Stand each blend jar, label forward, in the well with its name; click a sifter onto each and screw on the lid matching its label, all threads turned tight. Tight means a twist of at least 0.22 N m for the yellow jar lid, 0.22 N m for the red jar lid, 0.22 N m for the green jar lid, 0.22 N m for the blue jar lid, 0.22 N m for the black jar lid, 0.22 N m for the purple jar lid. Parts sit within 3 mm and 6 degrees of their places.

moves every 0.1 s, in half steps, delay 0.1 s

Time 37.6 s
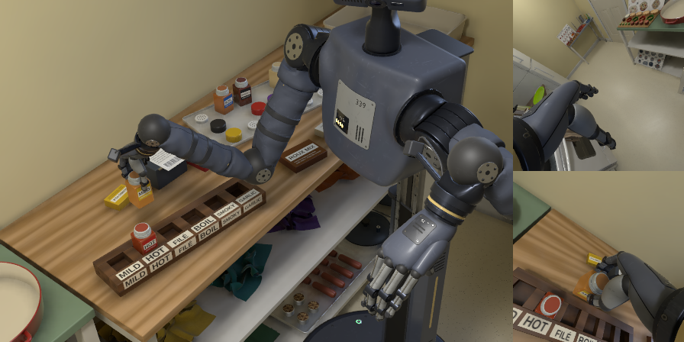C537 R405759578500600500432500573042t516517624i524574625m507574625r490543556l478542551e480756588 L543693428500600500585500553096t515512623i521394624m504394625r487393622l472396602e624697445

R456512392e470458441
R463528409e470466470
R474552435e483482486
R484568464e500498494
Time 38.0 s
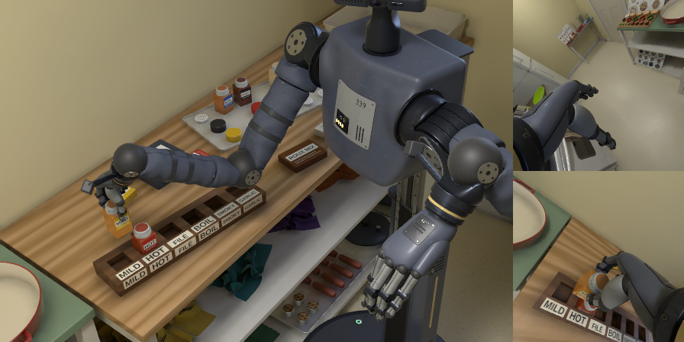C537 R396764556500600501432500573042t516517624i524574625m507574625r490543556l478542551e474749579 L543693428500600500585500553096t515512623i521394624m504394625r487393622l472396602e624697445

R494570486
R501556498
R502532501t501530492
R502514501
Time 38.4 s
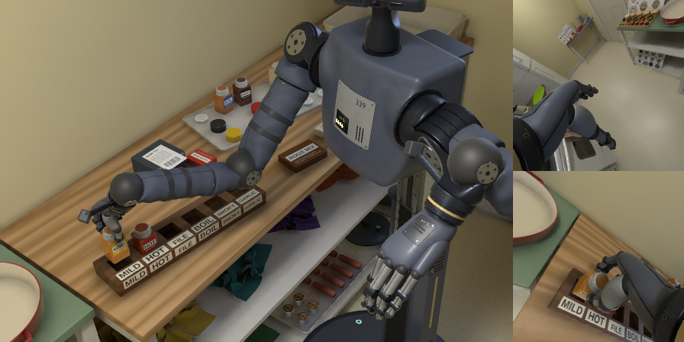C537 R395777552500600500432500573042t516517624i524574625m507574625r490543556l478542551e476750579 L543693428500600500585500553096t515512623i521394624m504394625r487393622l472396602e624697445

hold
R499500502
R499498502
hold
